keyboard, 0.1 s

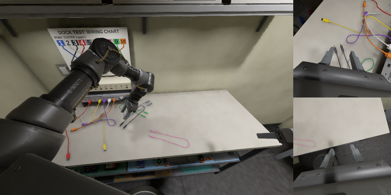R 504 412 207, -2 90 43, 100 -1 6, 50. L -147 542 418, -51 83 -22, -40 0 92, 50. Base. Camera 656, 0 69 73, 100 0 0

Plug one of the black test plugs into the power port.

L> d1 f12 s5 q5
